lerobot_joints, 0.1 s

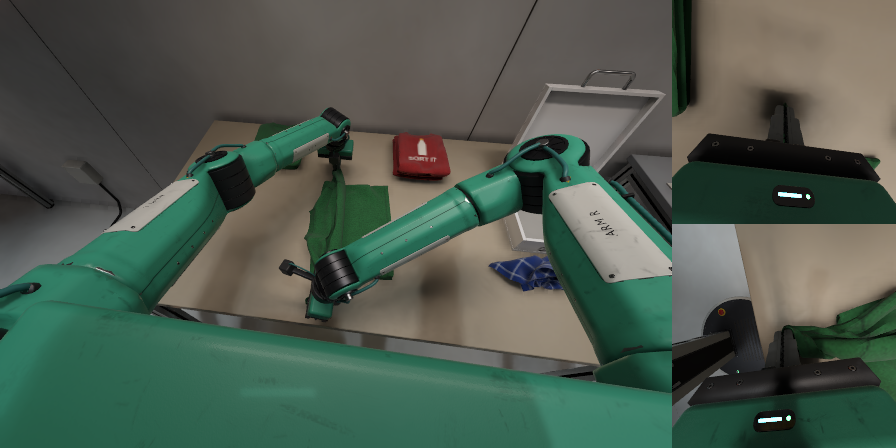R joints 81 6 -121 116 -125 51 33, 326 97 827, 0 31 -95, 100 1 0, 2. L joints 68 6 -76 37 -121 66 34, 823 106 828, 26 0 -96, 1 -100 0, 3. Torso joints 694. Base. Head 8 55. Camera 128 10 1473, 56 8 -82, 14 -99 0
{"right_j1.pos": 80.9, "right_j2.pos": 5.8, "right_j3.pos": -120.8, "right_j4.pos": 116.4, "right_j5.pos": -125.0, "right_j6.pos": 51.4, "right_j7.pos": 33.5, "right_grip.pos": 2, "left_j1.pos": 68.0, "left_j2.pos": 6.1, "left_j3.pos": -76.2, "left_j4.pos": 37.3, "left_j5.pos": -121.0, "left_j6.pos": 66.2, "left_j7.pos": 33.6, "left_grip.pos": 3, "t1.pos": 693.7, "forward.pos": 0.0, "left.pos": 0.0, "turn_left.pos": 0.0, "pan.pos": 7.9, "tilt.pos": 55.0}

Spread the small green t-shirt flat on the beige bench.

{"right_j1.pos": 80.7, "right_j2.pos": 6.1, "right_j3.pos": -120.7, "right_j4.pos": 116.6, "right_j5.pos": -125.5, "right_j6.pos": 51.1, "right_j7.pos": 33.6, "right_grip.pos": 12, "left_j1.pos": 68.0, "left_j2.pos": 6.0, "left_j3.pos": -76.1, "left_j4.pos": 36.9, "left_j5.pos": -120.9, "left_j6.pos": 66.1, "left_j7.pos": 33.3, "left_grip.pos": 17, "t1.pos": 693.6, "forward.pos": 0.0, "left.pos": -0.1, "turn_left.pos": 0.0, "pan.pos": 7.9, "tilt.pos": 55.0}
